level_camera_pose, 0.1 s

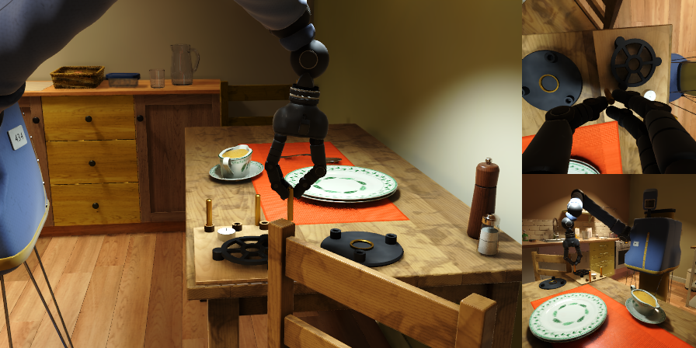R 65 374 1148, -11 99 -5, -99 -11 5, 0, tips 0 -12 176, 15 14 178, -15 5 176. Base. Camera 1254, 0 29 96, 100 -1 0
R516594537489599495401489505000t500500500i500500500m500500500 B500500500

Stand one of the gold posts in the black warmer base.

R529593530489599493401489501000t500506498i500492498m500501500
